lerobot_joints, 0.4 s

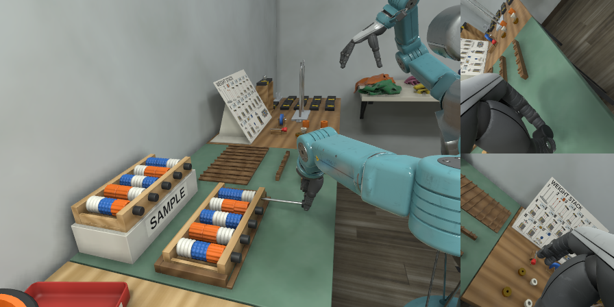R joints 138 60 -56 116 99 -115 57, 440 -281 317, 0 0 -100, 100 0 0, 96, tips 15 -12 123, 21 106 124, 4 106 125. L joints 139 73 -121 127 105 -45 -29, 486 224 38, 15 2 -99, -29 96 -2, 5, tips 15 -33 124, 15 -62 125, 6 -45 63. Torso joints 106. Base. Camera 323 878 447, 46 -80 -37, -88 -47 -7
{"right_j1.pos": 138.5, "right_j2.pos": 60.2, "right_j3.pos": -56.3, "right_j4.pos": 116.5, "right_j5.pos": 98.5, "right_j6.pos": -115.5, "right_j7.pos": 57.0, "right_grip.pos": 100, "right_thumb_x.pos": 15.0, "right_thumb_y.pos": -12.0, "right_thumb_z.pos": 123.1, "right_index_x.pos": 21.2, "right_index_y.pos": 105.6, "right_index_z.pos": 124.3, "right_middle_x.pos": 4.0, "right_middle_y.pos": 106.3, "right_middle_z.pos": 125.3, "left_j1.pos": 138.8, "left_j2.pos": 73.1, "left_j3.pos": -120.7, "left_j4.pos": 126.7, "left_j5.pos": 105.1, "left_j6.pos": -44.8, "left_j7.pos": -29.5, "left_grip.pos": 6, "left_thumb_x.pos": 15.4, "left_thumb_y.pos": -32.8, "left_thumb_z.pos": 123.8, "left_index_x.pos": 15.4, "left_index_y.pos": -61.6, "left_index_z.pos": 125.1, "left_middle_x.pos": 6.4, "left_middle_y.pos": -44.9, "left_middle_z.pos": 62.9, "t1.pos": 106.3, "forward.pos": 0.0, "left.pos": 0.0, "turn_left.pos": 0.0}

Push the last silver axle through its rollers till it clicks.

{"right_j1.pos": 138.5, "right_j2.pos": 60.2, "right_j3.pos": -56.3, "right_j4.pos": 116.5, "right_j5.pos": 98.5, "right_j6.pos": -115.5, "right_j7.pos": 57.0, "right_grip.pos": 100, "right_thumb_x.pos": 15.0, "right_thumb_y.pos": -12.0, "right_thumb_z.pos": 123.1, "right_index_x.pos": 21.2, "right_index_y.pos": 105.6, "right_index_z.pos": 124.3, "right_middle_x.pos": 4.0, "right_middle_y.pos": 106.3, "right_middle_z.pos": 125.3, "left_j1.pos": 135.2, "left_j2.pos": 68.1, "left_j3.pos": -118.4, "left_j4.pos": 117.8, "left_j5.pos": 108.6, "left_j6.pos": -43.9, "left_j7.pos": -35.4, "left_grip.pos": 0, "left_thumb_x.pos": 17.0, "left_thumb_y.pos": -51.5, "left_thumb_z.pos": 117.0, "left_index_x.pos": 18.4, "left_index_y.pos": -42.7, "left_index_z.pos": 118.1, "left_middle_x.pos": 6.4, "left_middle_y.pos": -45.0, "left_middle_z.pos": 62.9, "t1.pos": 106.3, "forward.pos": 0.0, "left.pos": 0.0, "turn_left.pos": 0.0}
